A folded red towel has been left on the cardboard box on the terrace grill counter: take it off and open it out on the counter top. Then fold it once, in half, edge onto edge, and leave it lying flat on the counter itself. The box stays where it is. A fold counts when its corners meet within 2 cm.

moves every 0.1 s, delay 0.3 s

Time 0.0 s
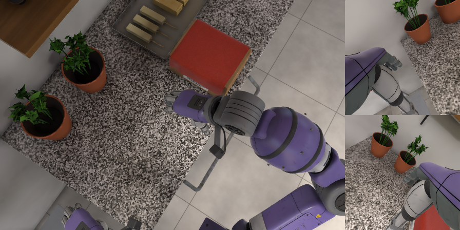C573 R509690304500600500416500553096t515488623i521606624m504606625r487607622e590672262 L450708242500600500584500446096t515512623i521394624m504394625r487393622e425669170

hold
Rm500498500
Ri498500500m500481499r500489501
Ri496500500m500456485r500458494
Ri495500500m502445462r502437467
Rm502458456r503449447
Ri498500500m502482469r502477457
Rr501496479
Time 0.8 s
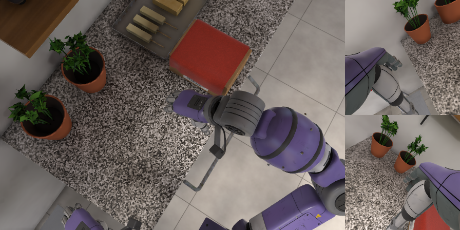C573 R509690304500600500416500553086t515488623i518605624m504573618r487578620e590672262 L450708242500600500584500446096t515512623i521394624m504394625r487393622e425669170

Rm500499494r500499493
Ri500499500m500500495r500500495
R503502505t500503501i500497501
R509505513499500499500t500515504i500486504m500500497r500500497
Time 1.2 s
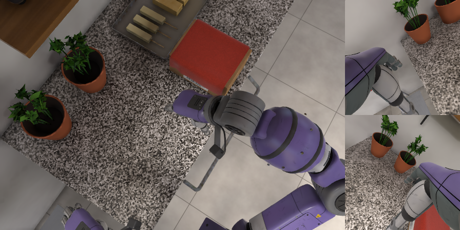C573 R509690304500600500416500554072t515488623i516605624m506544579r490540571e590672262 L450708242500600500584500446096t515512623i521394624m504394625r487393622e425669170

R516508523498500498500t500504501i500495501m500500499r500500499
R521511531498500497500t500502501i500496501
R525513536498500496500t500509501i500490501m500500499r500501499
R526513537498500496500t500500499i499505498m500500501r500501500e496507511
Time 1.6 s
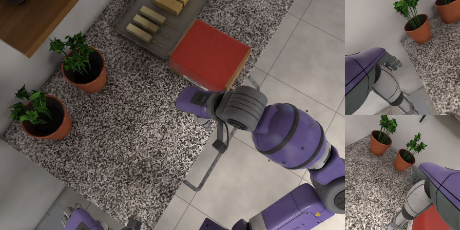C573 R511691308501600499416501553060t515495625i516597626m506544574r490540566e590673263 L450708242500600500584500446096t515512623i521394624m504394625r487393622e425669170

R525513537498500496500t500504499i499502498e494505511
R525513537498500496500t500504498i500503497r500500501e492505513
R525513537499500496500t500509500i500499498
R526513537499500496500t500504500
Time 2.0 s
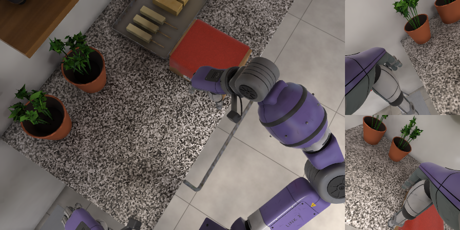C573 R523696323506600495416507553052t515499625i515589628m506544574r490541565e589678268 L450708242500600500584500446096t515512623i521394624m504394625r487393622e425669170

R525516536498500496500t500504500i500495499
R524519535498501496500t500503500i500491500
R519523530i500496500
R513527521500500498500t500504500i500496500
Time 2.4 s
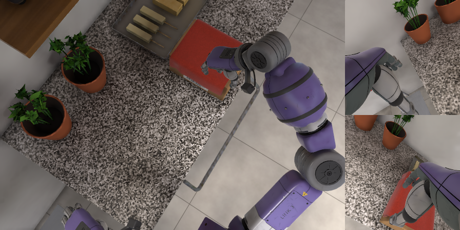C573 R534702339511599492416513553046t515506625i515589626m506544575r490540566e585680274 L451708242500600500584500446096t515512623i521394624m504394625r487393622e425669170

R508526512
R504519507t500503500
R502512503t500503500e502503500
R501505501t500508499i500490499m500500499r500500499e501499498
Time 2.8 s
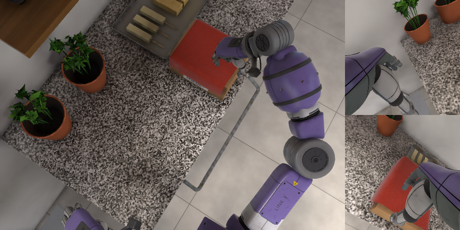C573 R541713351514598490417517553038t515509625i515582626m506544575r490540566e581685281 L451708242500600500584500446096t515512623i521394624m504394625r487393622e425669170

Rt500501500i500499500m501500500r500499500
Rt500507499i500494499m500500499r500500499
Rt500498500i500505500m500500501r500500501
R500501500
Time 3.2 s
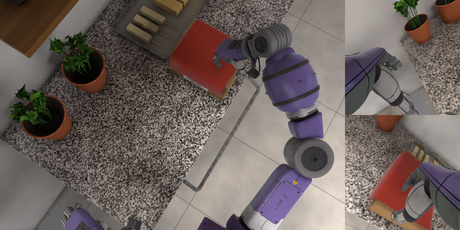C573 R542717352515598491417517553030t515515624i515576625m506544574r490540566e582688281 L450708242500600500584500446096t515512623i521394624m504394625r487393622e425669170

R500502500
R500503500
R500503500m500500499
R500504500
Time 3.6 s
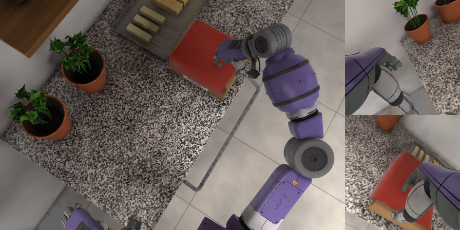C573 R542718352515598491417517553032t515515624i515580625m506543575r490540566e582688281 L450708242500600500584500446096t515512623i521394624m504394625r487393622e425669170

R500504500
R499503500
R500503500
R500504500
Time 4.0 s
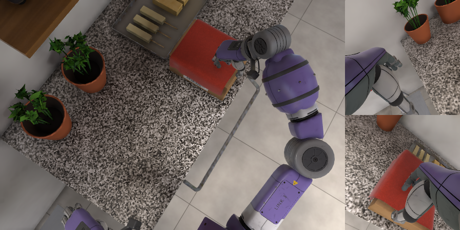C573 R542719352515598491417517553033t515514624i515580625m506544574r490540566e582688281 L450708242500600500584500446096t515512623i521394624m504394625r487393622e425669170

R500504500
R500503500
R500503500
R500503500
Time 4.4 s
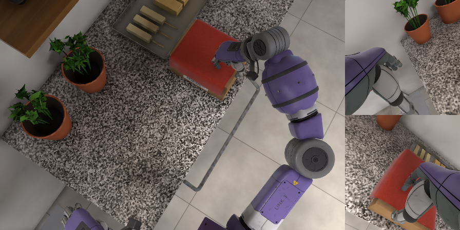C573 R542721352515598491417517553033t515514624i515580625m506544574r490540566e583689281 L451708242500600500584500446096t515512623i521394624m504394625r487393622e425669170

R500500500
hold
hold
hold
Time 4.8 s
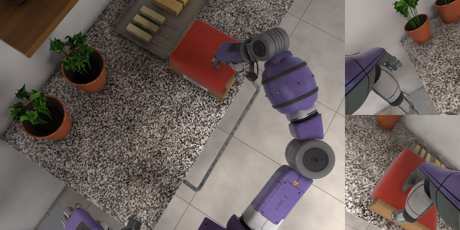C573 R542721352514599491417517553033t515514624i515580625m506544574r490540566e583689281 L450708242500600500584500446096t515512623i521394624m504394625r487393622e425669170

hold
hold
R502500499
R505500497
R507500495
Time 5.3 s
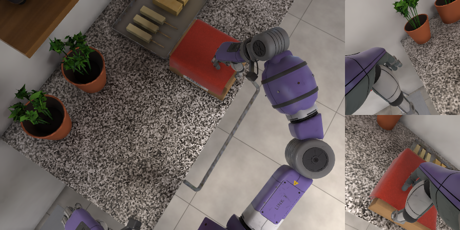C573 R542721352514599491417517553033t515514624i515580625m506544574r490540566e583689281 L450708242500600500584500446096t515512623i521394624m504394625r487393622e425669170

R509500494
R509500494
R510500494
R510501494
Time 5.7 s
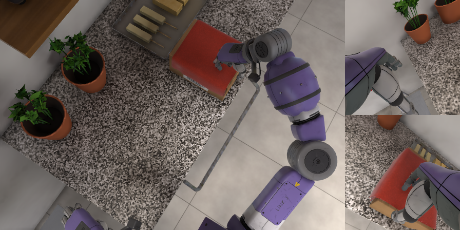C573 R544721351515599491417517553033t515514624i515581625m506544574r490540566e584689279 L450708242500600500584500446096t515512623i521394624m504394625r487393622e425669170

R510501494
R509501494i500499500
R507501495
R506500497i500498501
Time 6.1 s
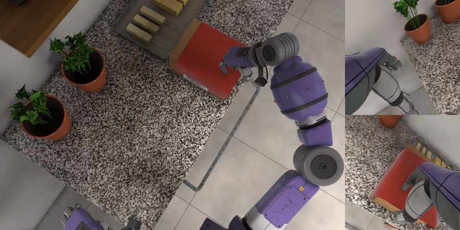C573 R548721348514599491417517553034t515514624i515581625m506544574r490540566e588688276 L450708242500600500584500446096t515512623i521394624m504394625r487393622e425669170

R504500498
hold
hold
R500501500
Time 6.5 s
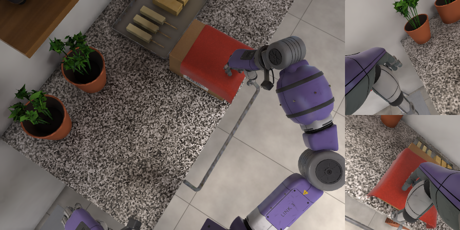C573 R551721346514599491417517553034t515514624i515581625m506544574r490540566e590688274 L450708242500600500584500446096t515512623i521394624m504394625r487393622e425669170

hold
Ri500498499
R499497501
R496492503
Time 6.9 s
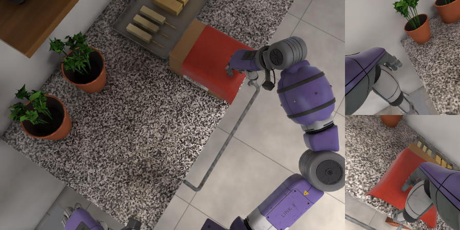C573 R552721346514599491417517553033t515514624i515580626m506544574r490540566e590688273 L450708242500600500584500446096t515512623i521394624m504394625r487393622e425669170

R488492507i500501500
R480495512
R475498516i500502500
R475500517
R477501515
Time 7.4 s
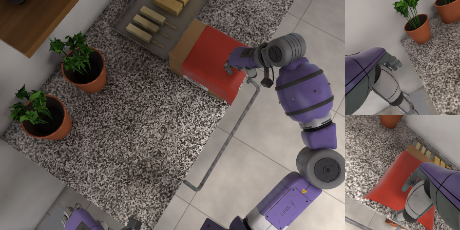C573 R549719347515598491417517553032t515514624i515579625m506544574r490540566e588688275 L451708242500600500584500446096t515512623i521394624m504394625r487393622e425669170

R480502513
R486505509
R492507505
R496506503
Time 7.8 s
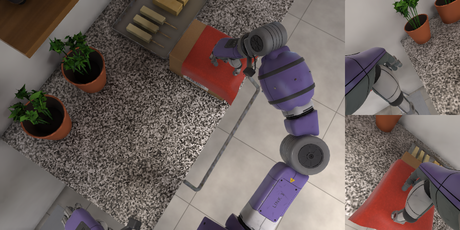C573 R539718354515598490417518553033t515514624i515580625m506544574r490540566e579689284 L450708242500600500584500446096t515512623i521394624m504394625r487393622e425669170

R499504501
R501502499
R503501498e503498498
R506500497
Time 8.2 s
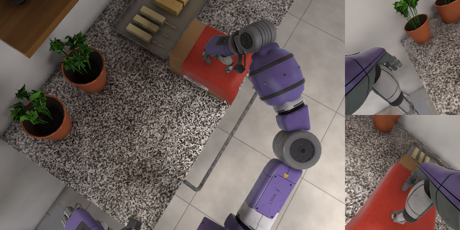C573 R535721357515598490417518553033t515514624i515580625m506544574r490540566e576690286 L451708242500600500584500446096t515512623i521394624m504394625r487393622e425669170

R508500495
R508501495i500499500
R508500495
R506500496
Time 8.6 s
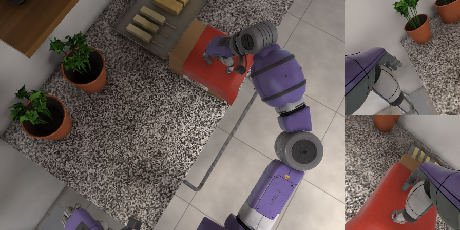C573 R536721356514599491417517553034t515514624i515581625m506544574r490540566e577689285 L450708242500600500584500446096t515512623i521394624m504394625r487393622e425669170

hold
hold
hold
R499501501
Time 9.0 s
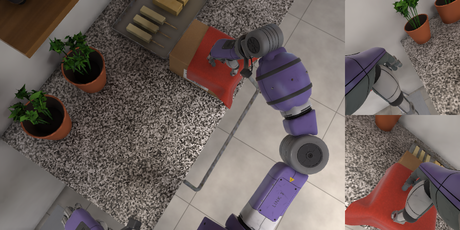C573 R539721354514599491417517553033t515514624i515581625m506544574r490540566e580690283 L450708242500600500584500446096t515512623i521394624m504394625r487393622e425669170

R498501501
R495501503
R493501505i501500501
R492501506
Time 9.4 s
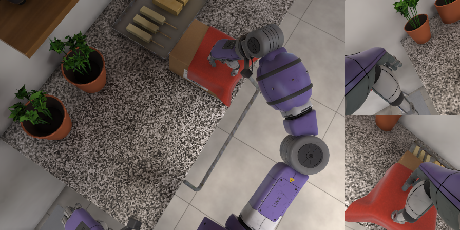C573 R539721354514599491417517553033t515514624i515580625m506544574r490540566e580690283 L450708242500600500584500446096t515512623i521394624m504394625r487393622e425669170

R491500505
R491501505i500503500
R492501505
R494501504i499504500
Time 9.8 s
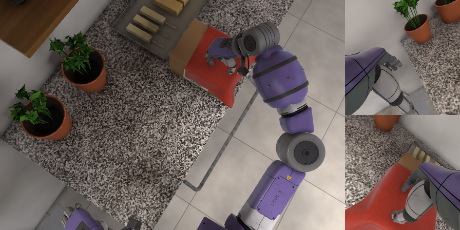C573 R536721356515598491417517553032t515514624i516577626m506544574r490540566e578690285 L450708242500600500584500446096t515512623i521394624m504394625r487393622e425669170

R496501503
R498501502i499505500
R499501501
hold
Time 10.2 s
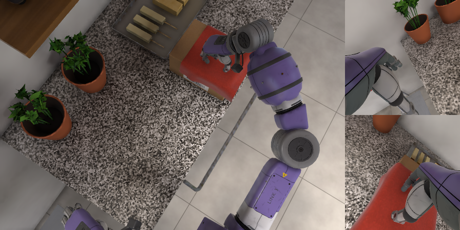C573 R533721357515598491417517553032t515514624i516578626m506544574r490540566e575689287 L450708242500600500584500446096t515512623i521394624m504394625r487393622e425669170

Ri500504500
hold
hold
hold
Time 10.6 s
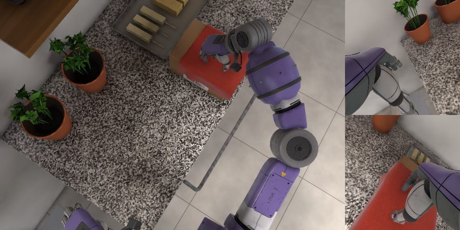C573 R532721358514599491417517553033t515514624i515580626m506544574r490540566e574689287 L451708242500600500584500446096t515512623i521394624m504394625r487393622e425669170

hold
hold
hold
hold
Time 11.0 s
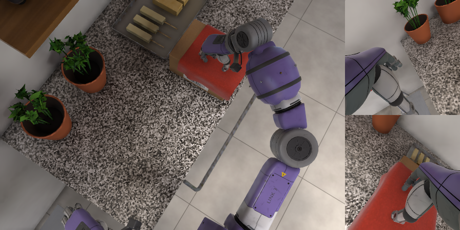C573 R532721358514599491417517553033t515514624i515581625m506544574r490540566e574689287 L451708242500600500584500446096t515512623i521394624m504394625r487393622e425669170

Ri500502500
hold
hold
R502495499502498501500
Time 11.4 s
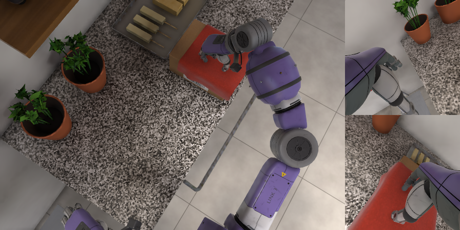C573 R532721358514599491417517553033t515514624i515581625m506544574r490540566e574689287 L451708242500600500584500446096t515512623i521394624m504394625r487393622e425669170

R504488496504496503500i500501500
R507484491507493505500i500498500e518503489
R511484486509491506500t500501500i500499500e525505484
R514488483511490507500t500502500i500499500e530507479
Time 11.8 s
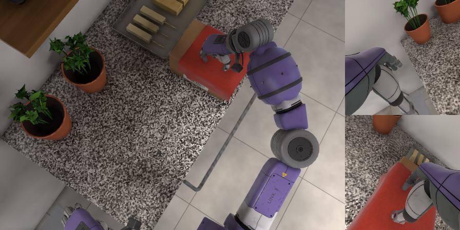C573 R533720358513599493416515552034t515514624i515582625m506544574r490540566e575689287 L450708242500600500584500446096t515512623i521394624m504394625r487393622e425669170

R515495482511490507500t500511499i501490499m500500499r500500498
R516498481511490507500t500502500i500497500m500500501r500500499
R516500481510490507500t500510499i501490499m500500499r500500499
R517501480510489508500t500498500i500501500
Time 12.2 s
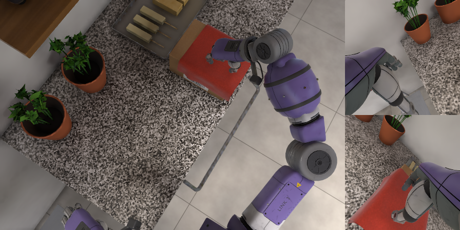C573 R537714352504600509409500541032t515515624i515581625m506544574r490540566e585692280 L450708242500600500584500446096t515512623i521394624m504394625r487393622e425669170

R517502480511489508500i499500500m500500501r500500501
R517502480511490507500t500497501m500500501
R517501481510490507500
R516502482510490507500t500503500i501496500
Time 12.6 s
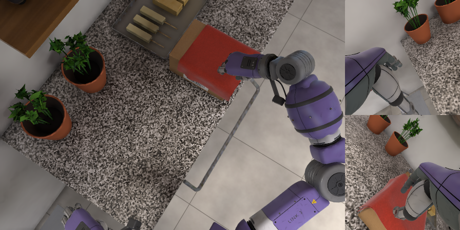C573 R544714344490596525404483524022t515521624i516573625m506544573r490540565e597696268 L450708242500600500584500446096t515512623i521394624m504394625r487393622e425669170

R514504483510489507500t500501500i501500500
R512507485511489507500t500503500i501498500
R509509488511489508500t501511498i501491498m500500498r500500498
R507511490510490508500t500501500i500498500m500500501r501500500
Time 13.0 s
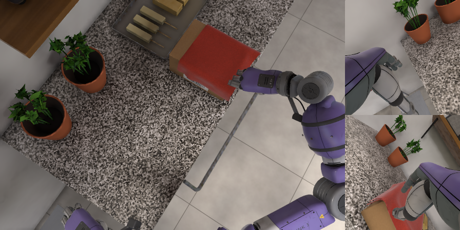C573 R550715337475589538405470506023t515520624i515574625m506543574r490540566e606705257 L450708242500600500584500446096t515512623i521394624m504394625r487393622e425669170

R506513492510490507500t500507499i500494499m500500499r500500499
R504515493511489507500t499496501i499503501
R502516495511489507500t499498501m500500501r500500501
R502517496511490507500i499502501m500500501r500500501
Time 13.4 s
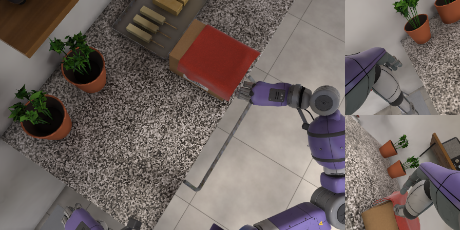C573 R554719332458578547410460485016t516526624i516569625m506543574r490540565e608717251 L450708242500600500584500446096t515512623i521394624m504394625r487393622e425669170

R501518496511490507500t500499500
R501517495511490507500i500499500
R501517496511490507500t500501500
R501516497510490507500i500498500
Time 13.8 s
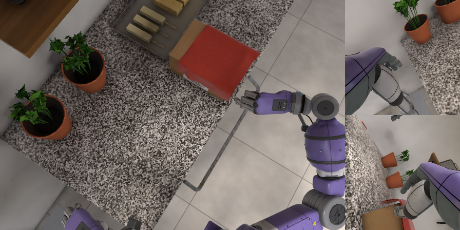C573 R554725330442564551418455464018t515523625i515571625m506543574r490540566e607729250 L450708242500600500584500446096t515512623i521394624m504394625r487393622e425669170

R501514497508491506500
R501511497506493504500
R501508498505495502500
R500504499503498501500
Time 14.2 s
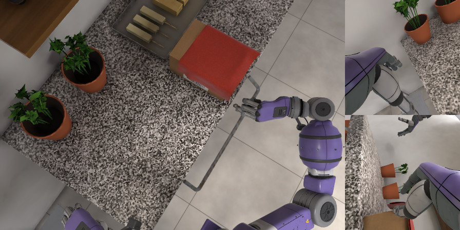C573 R554732328428548550431453445017t515524625i515570625m506543574r490540566e604738251 L450708242500600500584500446096t515512623i521394624m504394625r487393622e425669170

hold
R500500500500500500500
hold
hold
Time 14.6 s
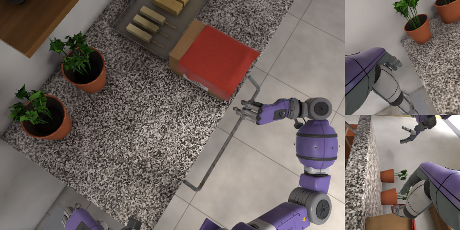C573 R554734327424542549435455438017t515524625i515569626m506543574r490540566e602742252 L450708242500600500584500446096t515512623i521394624m504394625r487393622e425669170

R496502499501500502500e501501497
R491504496503500505500e501505492
R485506493505500509500e499512488
R479509490508500512500e497518486
R477508494507500510500e497513491
R478506500504500507500e496508499
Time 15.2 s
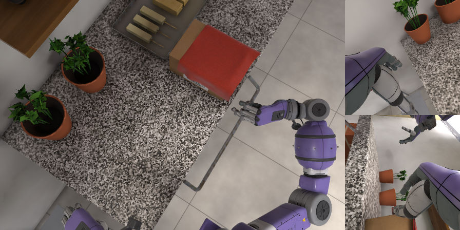C573 R552735327422539550437454437017t515524625i515569626m506543574r490540566e602743251 L450708242500600500584500446096t515512623i521394624m504394625r487393622e425669170

R482504505502500504500e496504505
R488502506
R494500506
R500500505
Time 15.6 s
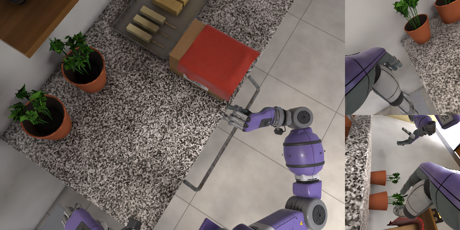C573 R542737324418522553444451433017t515524625i515569626m506543574r490540566e601748247 L451708242500600500584500446096t515512623i521394624m504394625r487393622e425669170

R504500506
R506500508
R506500509
R505500509
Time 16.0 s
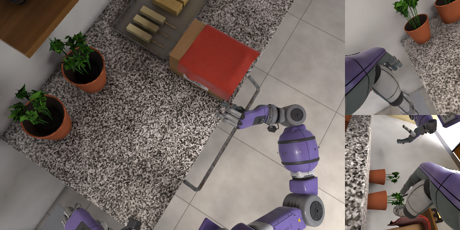C573 R539738327418521553445451433017t515524625i515569626m506543574r490540566e600749249 L450708242500600500584500446096t515512623i521394624m504394625r487393622e425669170

R505500508
R504500506
R503500504
R502500503
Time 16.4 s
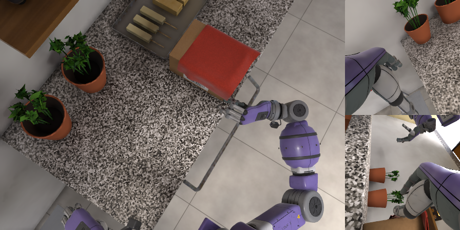C573 R542738331418521553445451433017t515524625i515569626m506543574r490540566e599747253 L450708242500600500584500446096t515512623i521394624m504394625r487393622e425669170

hold
hold
R500498500
R500496500
